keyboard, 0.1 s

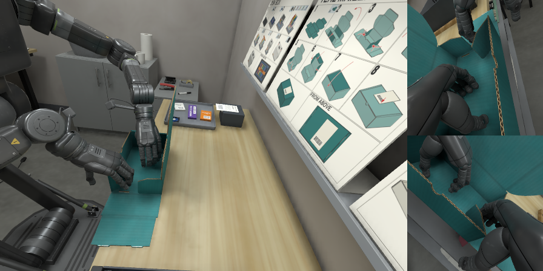R -211 439 386, -2 100 4, 97 1 25, 74, tips 15 2 124, 21 91 126, 4 92 125, -12 93 121, -28 93 108. L -152 465 524, 0 100 -1, -39 0 92, 50, tips 14 -14 124, 21 -80 125, 4 -79 125, -12 -79 122, -27 -82 109. Base. Camera 1303, 7 55 83, 99 -13 0

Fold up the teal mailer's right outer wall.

R> d1 s12 k1 e1 l2 index 0 1 0 L> z5
